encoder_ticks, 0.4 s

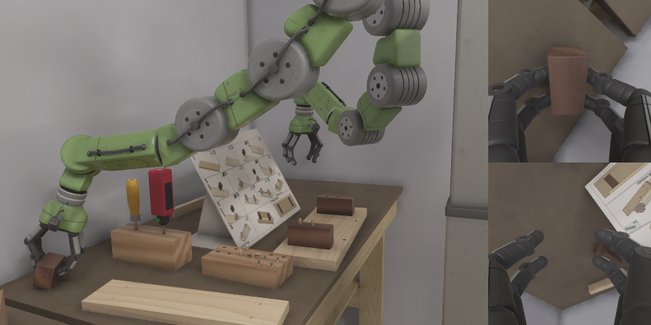R joints 40 -3 42 80 122 145 32, 422 -484 160, 11 -9 -99, 64 77 0, 58, tips 18 -37 147, 18 37 147, -18 37 147, -18 -37 146. L joints 5 40 7 37 149 75 7, 714 293 42, 32 18 -93, 80 47 37, 31, tips 19 20 143, 18 -26 145, -18 -26 145, -18 21 143. Torso joints 781. Base. Camera -112 932 420, 46 -87 -17, -89 -46 -4
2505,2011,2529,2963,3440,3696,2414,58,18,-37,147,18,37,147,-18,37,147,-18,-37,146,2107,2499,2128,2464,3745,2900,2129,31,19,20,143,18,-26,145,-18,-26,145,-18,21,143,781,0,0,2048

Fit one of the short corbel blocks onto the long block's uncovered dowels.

2505,2011,2529,2963,3440,3696,2414,57,18,-36,147,18,36,146,-18,37,146,-18,-36,147,2108,2461,2181,2511,3723,2974,2091,16,18,-25,111,18,37,84,-18,38,82,-18,-38,91,781,0,0,2048
